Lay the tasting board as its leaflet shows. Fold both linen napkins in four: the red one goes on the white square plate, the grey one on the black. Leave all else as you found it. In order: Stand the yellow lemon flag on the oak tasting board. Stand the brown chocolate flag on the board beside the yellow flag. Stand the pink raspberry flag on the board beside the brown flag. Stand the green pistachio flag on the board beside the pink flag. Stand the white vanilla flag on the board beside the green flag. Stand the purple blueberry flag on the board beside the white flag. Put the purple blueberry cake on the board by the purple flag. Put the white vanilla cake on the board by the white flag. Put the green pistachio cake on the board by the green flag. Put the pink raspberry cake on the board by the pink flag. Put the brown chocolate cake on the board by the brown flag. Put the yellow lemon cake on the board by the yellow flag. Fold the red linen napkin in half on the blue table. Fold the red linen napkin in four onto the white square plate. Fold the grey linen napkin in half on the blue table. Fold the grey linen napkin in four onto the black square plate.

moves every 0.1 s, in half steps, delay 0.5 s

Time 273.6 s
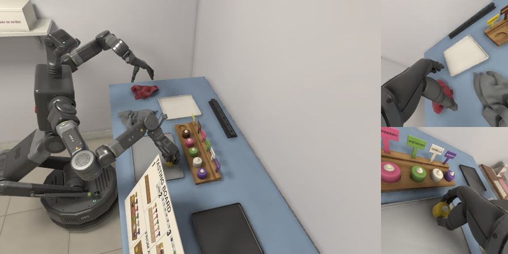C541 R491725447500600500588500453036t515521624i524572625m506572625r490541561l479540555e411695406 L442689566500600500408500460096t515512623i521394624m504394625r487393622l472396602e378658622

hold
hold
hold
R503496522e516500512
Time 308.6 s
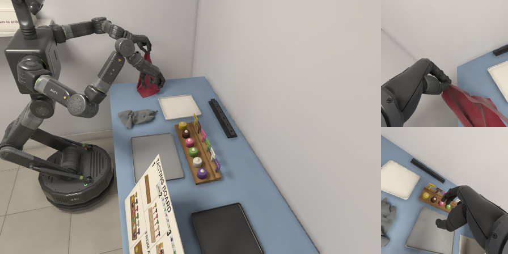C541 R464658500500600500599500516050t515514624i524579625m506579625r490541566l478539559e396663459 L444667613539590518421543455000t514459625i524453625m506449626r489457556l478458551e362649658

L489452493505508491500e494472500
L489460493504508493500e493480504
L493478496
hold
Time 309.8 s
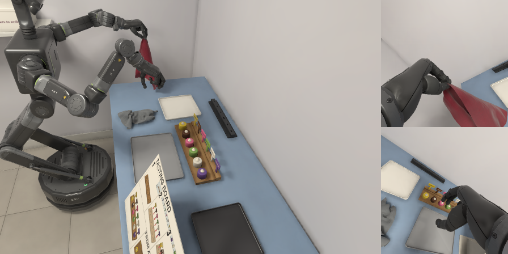C541 R465658500500600500599500516050t515514624i524579625m506579625r490541566l478539559e396663459 L441643608553583519422556471000t513459625i524453625m506449626r489457556l478458551e359638660

hold
hold
hold
hold
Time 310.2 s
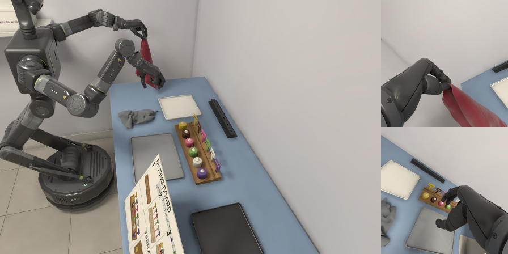C541 R464658500500600500599500516050t515514624i524579625m506579625r490541566l478539559e396663459 L441643608553583519422556471000t513459625i524453625m506449626r489457556l478458551e359638659

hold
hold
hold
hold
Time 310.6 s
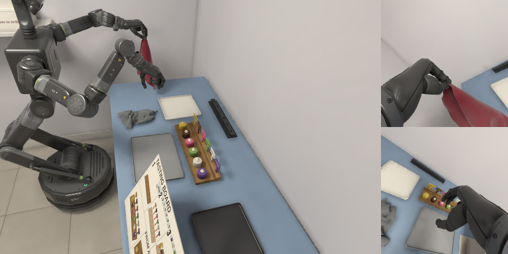C541 R464658500500600500599500516050t515514624i524579625m506579625r490541566l478539559e396663459 L441643608553583519422556471000t513459625i524453625m506449626r489457556l478458551e359638659

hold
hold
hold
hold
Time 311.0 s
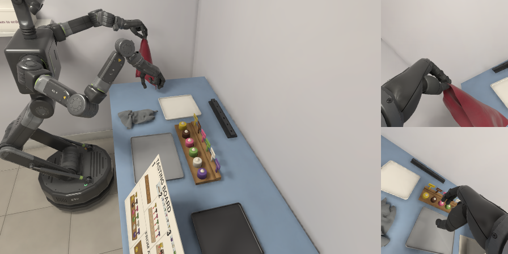C541 R464658500500600500599500516050t515514624i524579625m506579625r490541566l478539559e396663459 L441643608553583519422556471000t513459625i524453625m506449626r489457556l478458551e359638659

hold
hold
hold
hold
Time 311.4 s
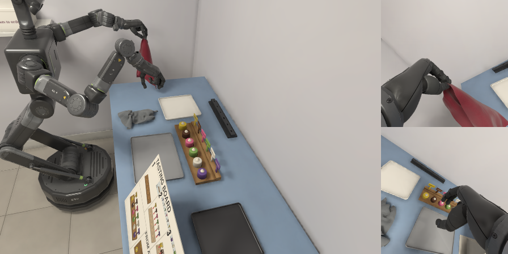C541 R464658500500600500599500516050t515514624i524579625m506579625r490541566l478539559e396663459 L441643608553583519422556471000t513459625i524453625m506449626r489457556l478458551e359638659

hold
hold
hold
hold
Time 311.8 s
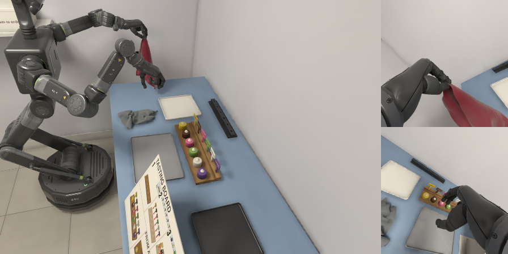C541 R464658500500600500599500516050t515514624i524579625m506579625r490541566l478539559e396663459 L441643608553583519422556471000t513459625i524453625m506449626r489457556l478458551e359638659

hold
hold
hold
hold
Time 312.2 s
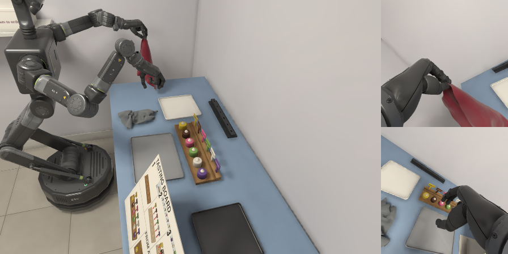C541 R464658500500600500599500516050t515514624i524579625m506579625r490541566l478539559e396663459 L441643608553583519422556471000t513459625i524453625m506449626r489457556l478458551e359638659

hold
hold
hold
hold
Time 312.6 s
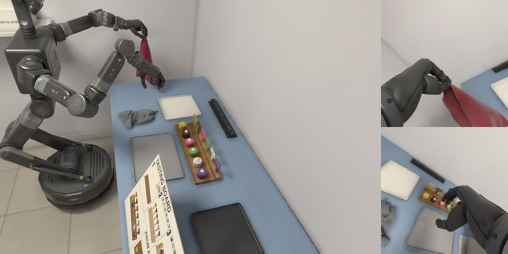C541 R464658500500600500599500516050t515514624i524579625m506579625r490541566l478539559e396663459 L441643608553583519422556471000t513459625i524453625m506449626r489457556l478458551e359638659

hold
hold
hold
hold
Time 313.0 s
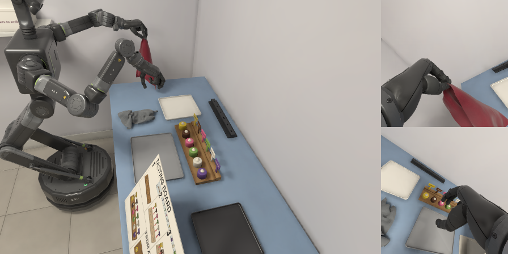C541 R464658500500600500599500516050t515514624i524579625m506579625r490541566l478539559e396663459 L441643608553583519422556471000t513459625i524453625m506449626r489457556l478458551e359638659

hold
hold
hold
R492504512501494496500t500496500i500504500m500504500
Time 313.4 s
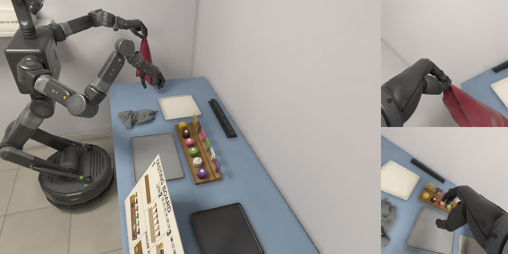C541 R464658500500600500599500516050t515514624i524579625m506579625r490541566l478539559e396663459 L441643608553583519422556471000t513459625i524453625m506449626r489457556l478458551e359638659

R487512525504490493500t500491500i500509500m500510500
R482518535506486491500t501491500i500509500
R481520538509484490500m500506500
R480522542510482486500
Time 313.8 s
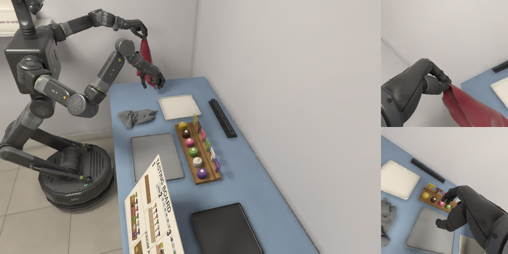C541 R464658500500600500599500516050t515514624i524579625m506579625r490541566l478539559e396663459 L441643608553583519422556471000t513459625i524453625m506449626r489457556l478458551e359638659

R480526544510480486500t500499500
R479526548512478485500
R478528552512476485500
R477530554513476483500
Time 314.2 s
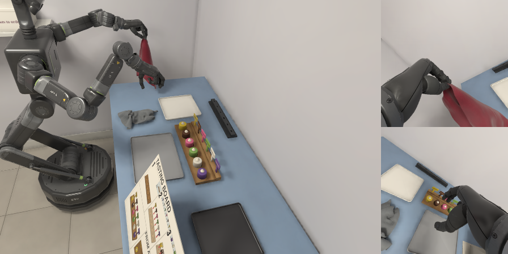C541 R463661506505600503597494523067t515506624i524588626m506588625r490541566l478539559e395666458 L441643608553583519422556471000t513459625i524453625m506449626r489457556l478458551e359638659

R476534556513476483500
R475532555513476483500
R474534557513474483500
R475534560515474483500
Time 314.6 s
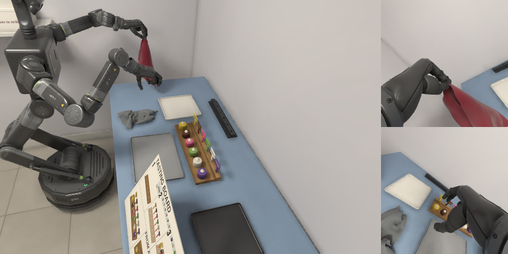C541 R459667515514598513591482536070t515504624i524589625m506589625r490541566l478539559e391674456 L441643608553583519422556471000t513459625i524453625m506449626r489457556l478458551e359638659

R475534560515474483500
R476534558513474483500
R476534556514474481500
R479532554513476483500
